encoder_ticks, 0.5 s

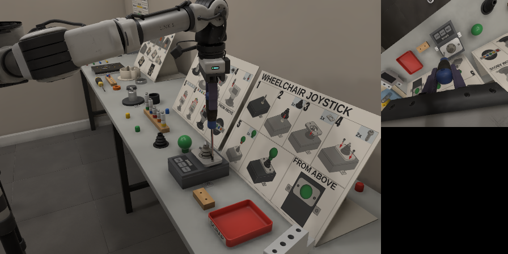R joints 87 102 -85 89 102 -95 31, 654 -363 233, 0 0 -100, 46 89 0, 31. Torso joints 654. Base. Camera 172 -987 541, 50 75 -43, 82 -57 -4
3035,3211,1086,3056,3212,962,2398,31,654,0,0,2048

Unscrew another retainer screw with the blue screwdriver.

3033,3172,1121,3058,3176,929,1664,22,653,0,0,2048
